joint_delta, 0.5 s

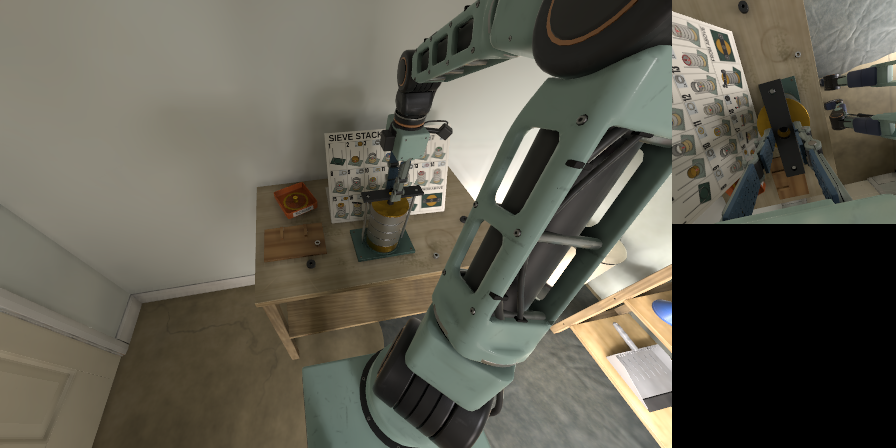R joints 46 19 38 105 -13 60 -94, 464 -114 240, 0 0 -100, -100 -1 0, 33. Torso joints 340. Base. Head -10 50. Camera -4 122 692, 63 -11 -77, -17 -98 0

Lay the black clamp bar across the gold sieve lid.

R492516492516487470511490 B500500500
